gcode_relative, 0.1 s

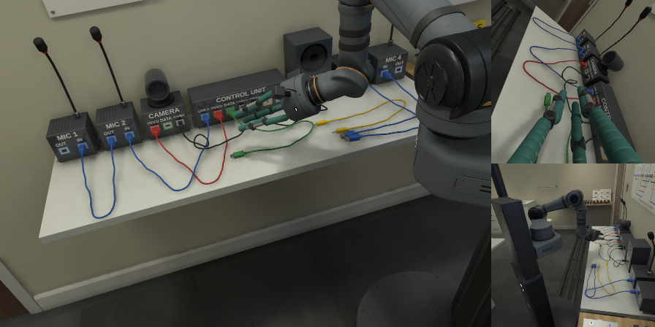R 568 -60 868, 89 10 -45, 45 6 89, 28. Base. Camera 176 668 1389, 38 -68 -63, -91 -40 -11

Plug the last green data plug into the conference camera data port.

G91 G1 X-11.1 Y-3.1 Z-10.3 A-0.2 B-0.1 C3.8 S28.0
